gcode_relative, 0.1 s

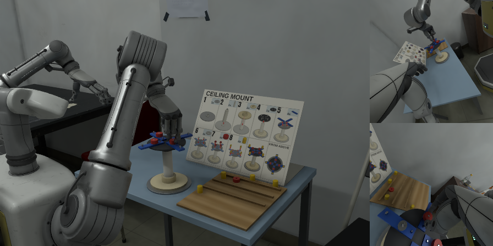R 535 -10 189, 0 1 -100, -22 -98 -1, 11, tips 16 32 134, 18 70 136, 7 48 68, -11 47 60. L 509 448 235, 0 0 -100, -36 93 0, 104, tips 6 35 118, 25 -136 118, 7 -137 118, -12 -138 114. Base. Camera -252 -830 611, 68 66 -31, 68 -73 -5

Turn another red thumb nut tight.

T1 G91 G1 X0.1 Y-0.3 Z0.9 A0.0 B0.0 C6.9 S12.5
T1 M100 (thumb) 0.0 -1.1 -0.1
T1 M100 (index) -0.1 1.6 -0.2
